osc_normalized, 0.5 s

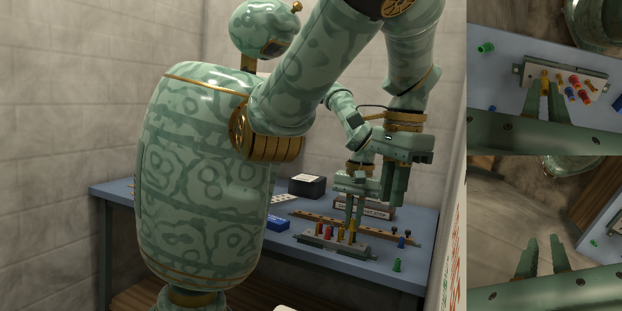R 313 -288 1030, -1 0 -100, -1 100 0, 19. L 397 -38 890, 1 0 -100, -74 67 -1, 12. Base. Camera -96 -852 1203, 20 96 -18, 98 -19 7

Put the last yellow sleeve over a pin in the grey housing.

[0.000, 0.000, 0.000, 0.000, 0.000, 0.000, 0.65, -0.002, 0.002, -0.052, 0.000, 0.000, 0.000, 0.99, 0.000, 0.000, 0.000]
